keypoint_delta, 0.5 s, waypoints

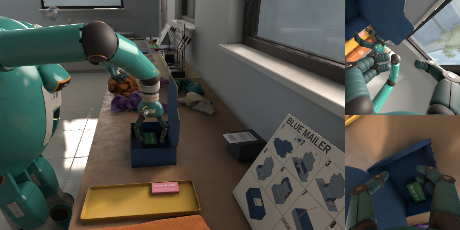R -78 475 939, 0 100 0, -97 0 26, 59, tips 0 -39 146, 12 37 147, -12 37 147. L -177 271 1179, 77 8 -63, 45 -77 46, 46, tips 0 32 130, 12 -31 131, -12 -31 131. Base. Camera 576, 0 38 93, 100 0 0

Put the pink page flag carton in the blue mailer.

R529501372468500449530501549t500501500i500500500m500500500 L500500500498503499502496503t500500500i500500500m500500500
